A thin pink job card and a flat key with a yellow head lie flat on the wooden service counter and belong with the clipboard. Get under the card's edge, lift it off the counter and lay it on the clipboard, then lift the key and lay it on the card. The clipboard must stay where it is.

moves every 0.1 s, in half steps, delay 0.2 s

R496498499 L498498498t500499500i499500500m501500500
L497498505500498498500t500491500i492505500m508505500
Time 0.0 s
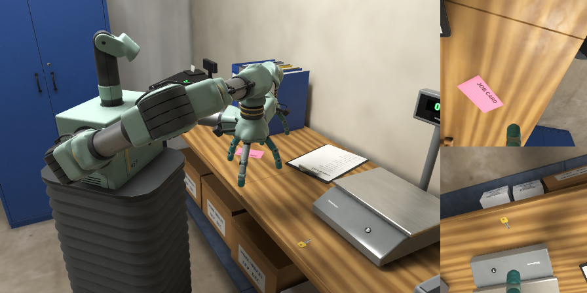C526 R519622456500600500534500594142t500418647i571541647m429541647e474562402 L545643562500600500466500406142t500582647i571459647m429459647e522606500

L496500513499494494500t500488500i490506500m510506500
L492504527499490490500t500489500i490506500m510506500
L491506538496484486500t500492500i491505500m509505500
L489510550495480482500t500494500i490506500m510506500
L489514562493476479500t500495500i490505500m510505500
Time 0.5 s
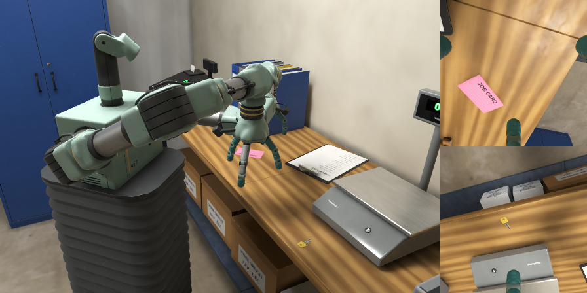C526 R519622456500600500534500594142t500418647i571541647m429541647e474562402 L544644565503600499469500405122t500569647i560466647m440466647e524607503

R498498500 L486516571492472475500t500495500i490505500m509505500
L485518575490470473500t500493500i490506500m510506500
L485518577490468473500t500492500i490506500m510506500e523508573
L485518577488468473500t500491500i490506500m510506500e521496574
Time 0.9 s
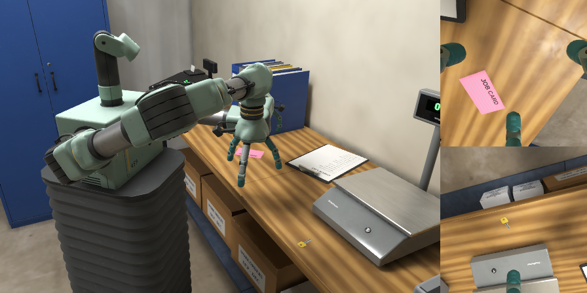C526 R519622456500600500534500594142t500418647i571541647m429541647e474562402 L543646575516599497483499401099t500562647i547472647m452472647e528610513

L485518577486470474500t500491500i490506500m510506500
L485518577486470474500t500492500i489506500m510506500
L485518575484470476500t500491500i489506500m511506500e515490585
L485520575484472476500t500488500i490506500m511506500e513492585
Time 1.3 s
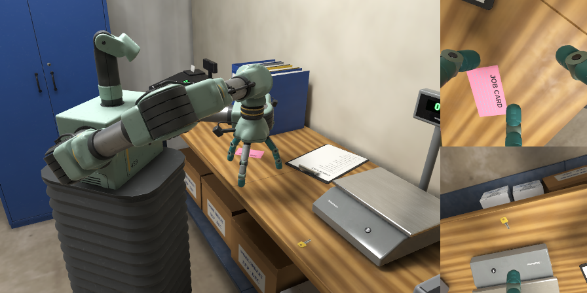C526 R520622456500600500534500594142t500418647i571541647m429541647e474562402 L542650588532595494501493400072t500550647i535479647m464479647e531608526

L486522569484474476500t500488500i495503500m505503500e508494582
L487526563485476478500t500487500i496502500m504502500e505506576
L488528556485478482500t500498499i497502499m503502499e502506568
L489530550487482484500t500493498i489507496m512507496e499506563
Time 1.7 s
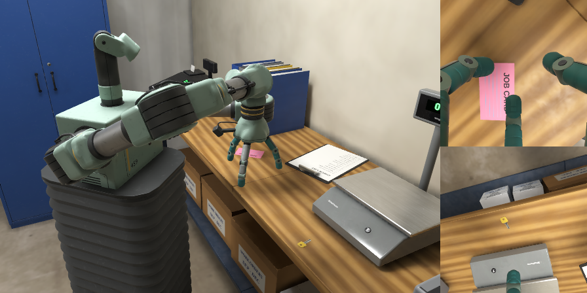C526 R520622456500600500534500594142t500418647i571541647m429541647e474562402 L540654600546589491515483403047t500536647i525485647m475485647e533606541

L490528540490486487500t500495500i500501500m501500500
L492524529492490489500t500493499i494504498m506504498
L495514519495492493500t500487496i488507494m512507494
L496506511t500500501i504497501m496498501
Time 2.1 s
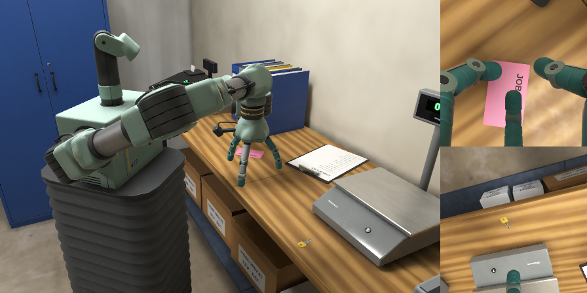C526 R520622456500600500534500594142t500418647i571541647m429541647e474562402 L539659609554583490523474406033t500528646i520489646m481488646e532607551

hold
Lt500506502i510494504
hold
hold
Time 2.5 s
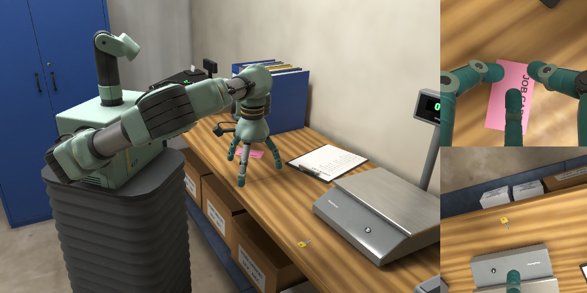C526 R520622456500600500534500594142t500418647i571541647m429541647e474562402 L539661611557582490524471407034t500526647i521488646m479488646e532608553

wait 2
L495494497
hold
L493494497
hold
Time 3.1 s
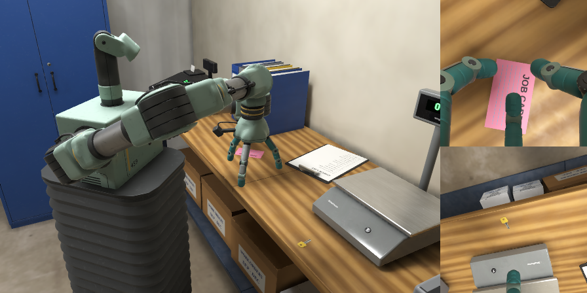C526 R520622456500600500534500594142t500418647i571541647m429541647e474562402 L539661610557582490525471407038t500527646i523487647m477487646e532608553

L496496499
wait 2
L496518501
L494542503
L491568505
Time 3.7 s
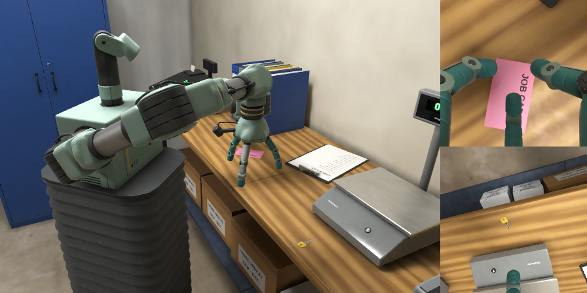C526 R520622456500600500534500594142t500418647i571541647m429541647e474562402 L538661610557582490525471407038t500527646i523487647m477487646e532608553

L491578507
L489576508
L491564505
L492540503500500500500
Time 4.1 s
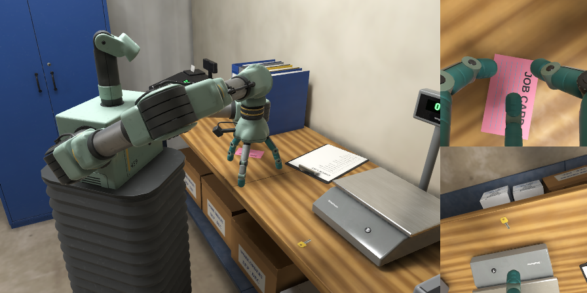C526 R520622456500600500534500594142t500418647i571541647m429541647e474562402 L538672611556582490524471407038t500527646i523487647m477487646e531620554

hold
hold
hold
hold
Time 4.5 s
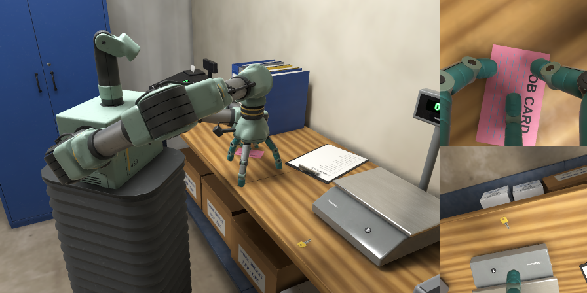C526 R520622456500600500534500594142t500418647i571541647m429541647e474562402 L537679612556582489524471407038t500527646i523487647m477487646e530625554

L496500501
L496506501
L496508499
L498510498
L498510498
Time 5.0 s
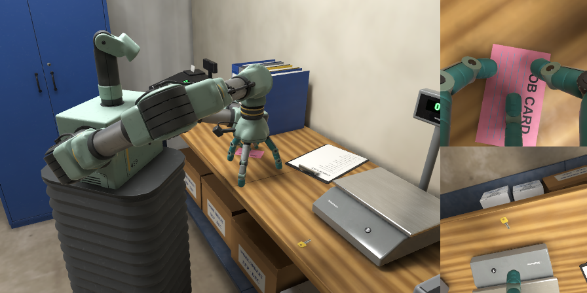C526 R520622456500600500534500594142t500418647i571541647m429541647e474562402 L537680612556582490524471407038t500527646i523487647m477487646e530626554

L498510498
L496510499
L496510499
L496510499
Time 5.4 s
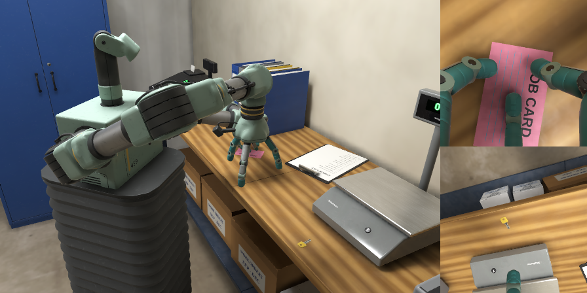C526 R520622456500600500534500594142t500418647i571541647m429541647e474562402 L537682612556582490524471407038t500527646i523487647m477487646e529629554

L498510498
L498496498m497498501
Lm494497502
Lm493496503
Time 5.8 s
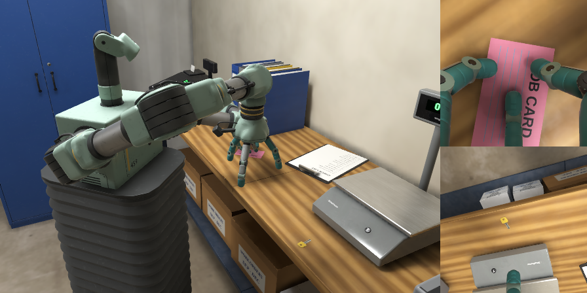C526 R519622456500600500534500594142t500418647i571541647m429541647e474562402 L537684612556582490525471407035t500527646i523487647m481489645e529631554

Lm494497502
Lm494496502
Lm493496502
L494496499
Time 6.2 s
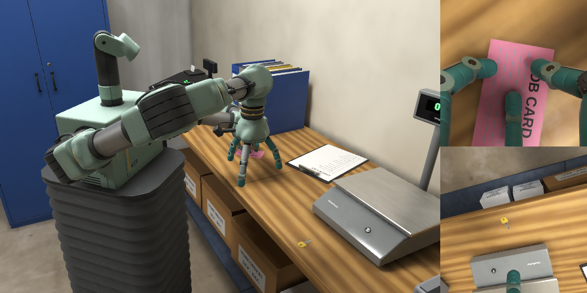C526 R520622456500600500534500594142t500418647i571541647m429541647e474562402 L537683612556582490524471407036t500527646i523487647m479488646e529630554

L481500495m493496503
L462502490500500498500
L437502483m493496503
L416502480499500496500
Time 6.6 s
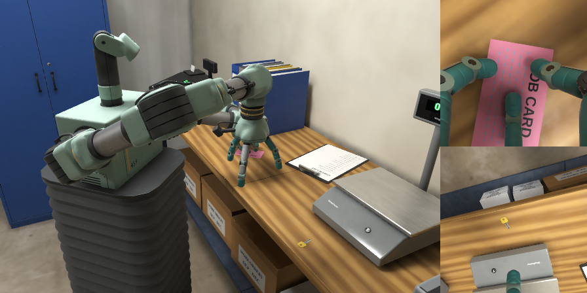C526 R520622456500600500534500594142t500418647i571541647m429541647e474562402 L535683611557582490524471407037t500527646i523487647m479487646e529629554

L403500476m490495503
L397500473497500496500m489495503
L395500471
L397500471497500496500m488495503
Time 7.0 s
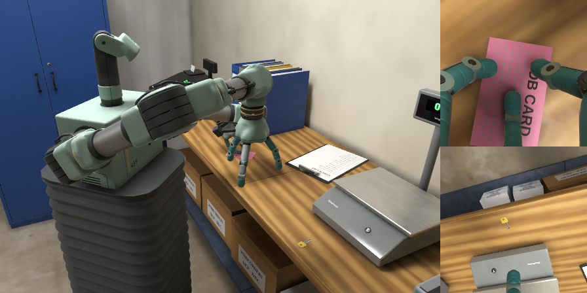C526 R519622456500600500534500594142t500418647i571541647m429541647e474562402 L523683609558581490524471407036t500527646i523487647m480487646e530622559

L399500473m487495503
L403502472497502496500m487494503
L418502476m486494503
L436502479
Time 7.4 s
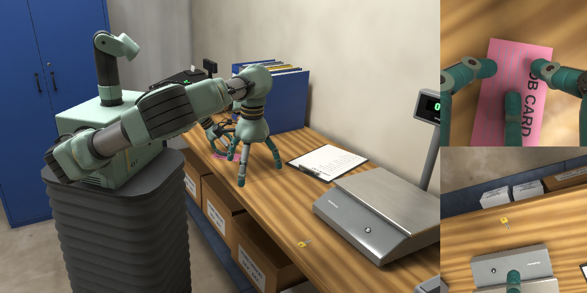C526 R519622456500600500534500594142t500418647i571541647m429541647e474562402 L505683604560579490524470408036t500527646i523487647m479488646e525611578

L461500486m485493503
Lm484493503
Lm483492504
hold
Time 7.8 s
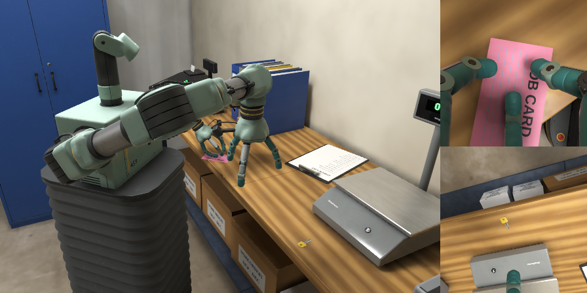C526 R519622456500600500534500594142t500418647i571541647m429541647e474562402 L497683601561579489523469408036t500527646i523487647m479488646e521608587

Lm483492504
hold
L498496498
L496484499m482492504
L490474500499500496500
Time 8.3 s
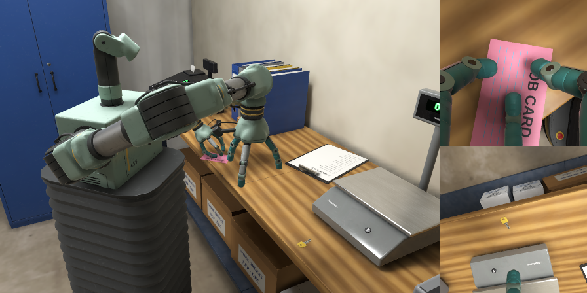C526 R520622456500600500534500594142t500418647i571541647m429541647e474562402 L497683601560579489523469408037t500527646i523487647m478487646e521608587

L476468500499500492500
L452472501498500488500
L426480503495500482500m499499500
L408488504494500477500m511505498
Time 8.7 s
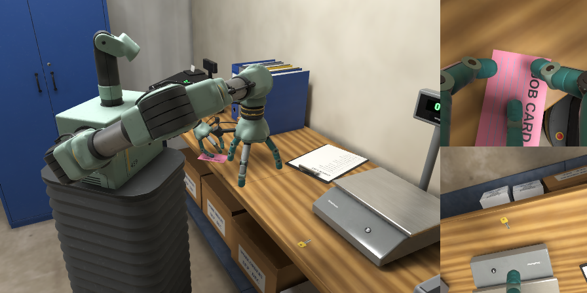C526 R520622456500600500534500594142t500418647i571541647m429541647e474562402 L495679601562578488522469408048t500527646i523487647m463481650e519604589

L397494503494500473500m514506497
L409510499494500473500
L431534496494500475500
L457552496497500478500
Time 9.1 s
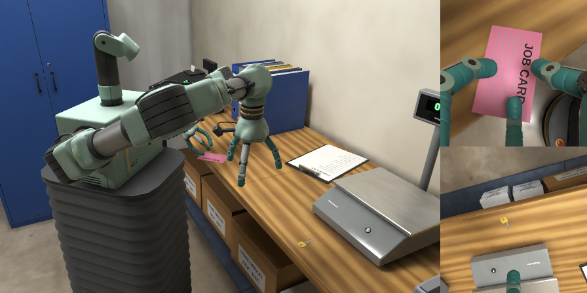C526 R519622456500600500534500594142t500418647i571541647m429541647e474562402 L481677602572569487518464409041t500527646i523487647m473485647e501600611

L477556497497500482500m501501500
L490542500498500488500
L496524501
hold
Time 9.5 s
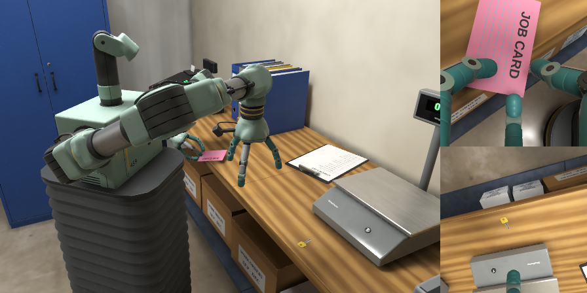C526 R520622456500600500534500594142t500418647i571541647m429541647e474562402 L474686602580558485513459410039t500527646i523487647m476486647e478608626

hold
hold
hold
L505496493t500496500i496503500m505502500
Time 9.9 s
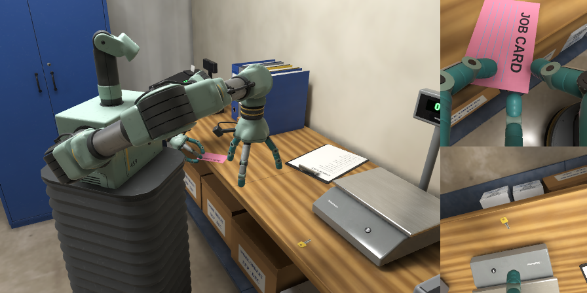C526 R520622456500600500534500594142t500418647i571541647m429541647e474562402 L474688602581557485512459410039t500527646i523487647m476486647e477609626

L513498490
L518498487t500496500i495503500m505503500
L516498487t500496500i495502500m505503500
Lt500496500i495502500m505503500
Lt500496500i495503500m505503500
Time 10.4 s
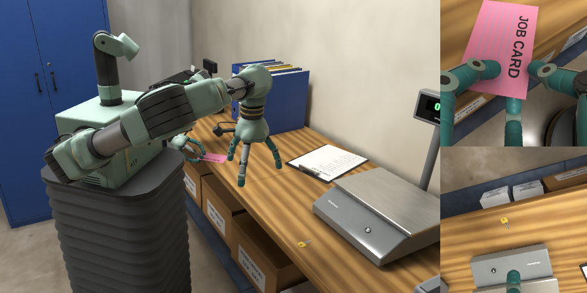C526 R519622456500600500534500594142t500418647i571541647m429541647e474562402 L476688601581557485513459410030t500523646i520489647m480488647e478608626

Lt500496500i495503500m505503500
Lt500496501i495503500m505503500
Lt500496501i495503500m505503500
Lt500495500i495503499m501501499
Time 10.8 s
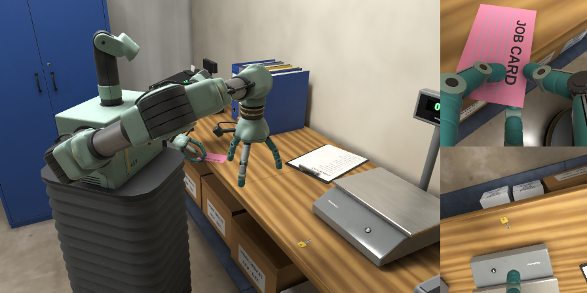C526 R519622456500600500534500594142t500418647i571541647m429541647e474562402 L477688600580557485513459410016t500518646i513492647m487492647e479608625

Lt500494499i494503499m501500499
Lt500494500i493502499
Lt500495500i494502499
Lt500495500i494502499
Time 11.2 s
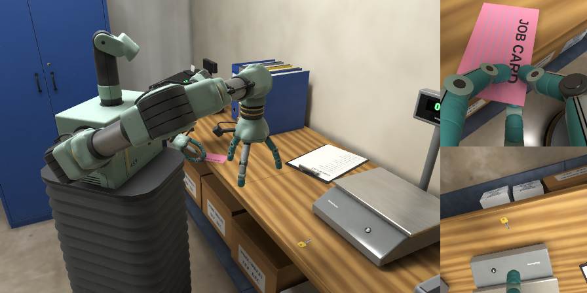C526 R519622456500600500534500594142t500418647i571541647m429541647e474562402 L477688600581557485513459410009t500511647i510496647m486493648e479608625

Lt500498499i496501498m504502498
Lt500495497i492503495m509505496
Lt500492495i487505492m513507493
Lt500491495i486506492m515508492
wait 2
L500478500t500494497i490504494m511506494
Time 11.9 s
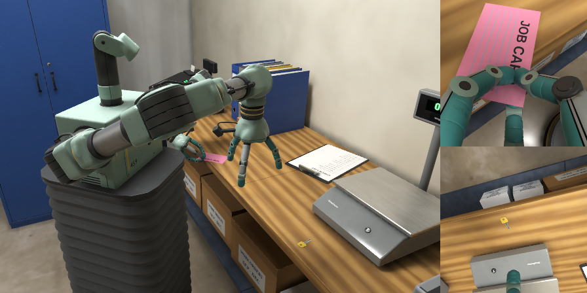C526 R519622456500600500534500594142t500418647i571541647m429541647e474562402 L477688600581557485512459410003t500507646i507498647m487493647e479608625

L502456502
L504434501t500495497i490504495
L506424501t500494496i489504494m511506494
L518418497500502500500t500493496i488505493m511506494
L534418495500506500500t500492496i487506492m511506494
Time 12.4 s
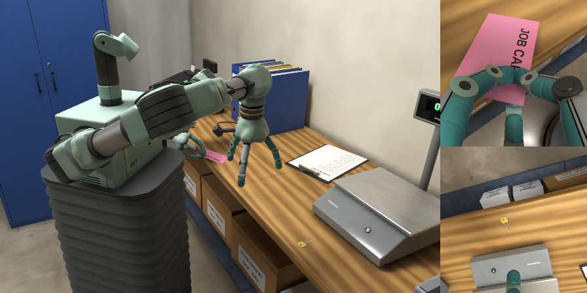C526 R519622456500600500534500594142t500418647i571541647m429541647e474562402 L478682600580557485513459410002t500507646i507498647m489494646e483606624

L568426492502512502500
L599438487503518504500
L625456481503522504500t500493497i489505494m508504496e629444365
L636472480501524504500t500495497i491504495m506503497e621460352
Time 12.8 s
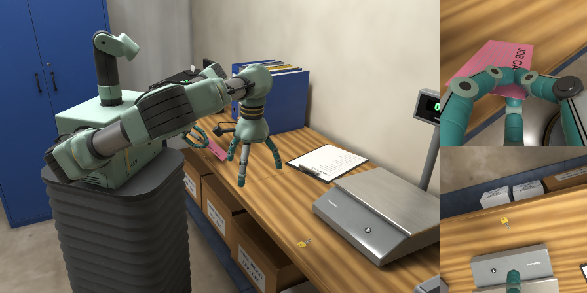C526 R519622456500600500534500594142t500418647i571541647m429541647e474562402 L485668600579559482509460409000t500507646i506498646m491495645e499594611

L638484479500524502500e605474353
L639492483500524502500e593490353
L637494484502524502500t500494497i490505494m507504496e576508359
L639496483502524502500t500493496i488505493m509505495e563514367
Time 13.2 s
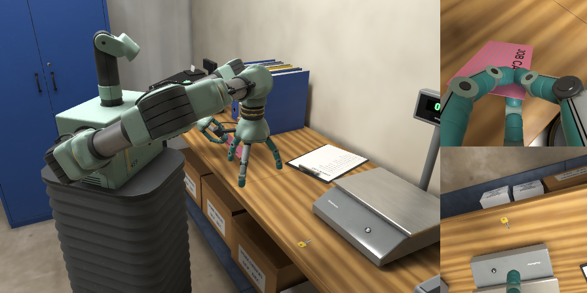C526 R520622456500600500534500594142t500418647i571541647m429541647e474562402 L508664597574561472498460408001t500507646i507498646m491495645e518588588

L639496483500522500500t500492496i487506493e552526377
L641496483500522500500m510505495e539530395
L639496483500522498500e529536413
L639496483500524498500i488506492e524548428
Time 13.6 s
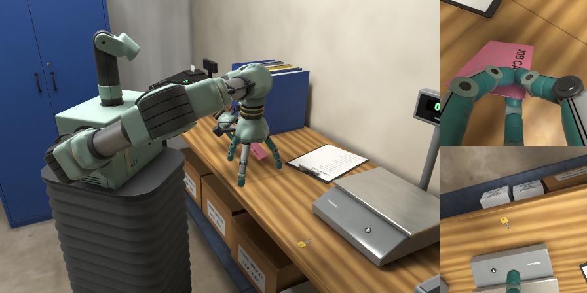C526 R519622456500600500534500594142t500418647i571541647m429541647e474562402 L529664595569562463487461409000t500507646i506498646m491495645e526590572

L639496483500524498500e519558440
L639496485500524498500e514554457
L639496485497522496500e509558476
L639496485497522494500e505568493
